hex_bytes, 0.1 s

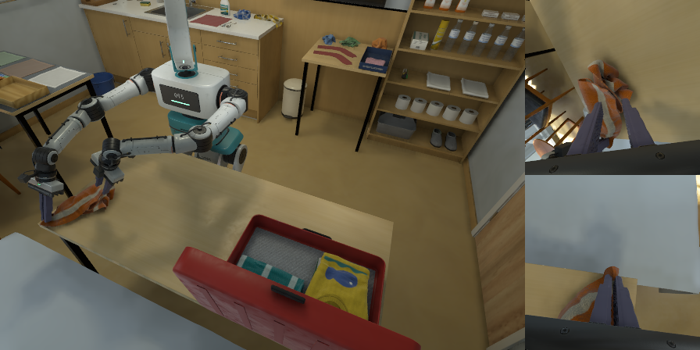R -834 929 711, -18 89 -42, -92 0 40, 5. L -624 849 808, -48 87 12, 70 46 -55, 34. Base. Camera 968, 2 69 73, 100 -3 0

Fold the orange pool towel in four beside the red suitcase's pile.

81580579A800800800FAF800800800800800800BC7800800800
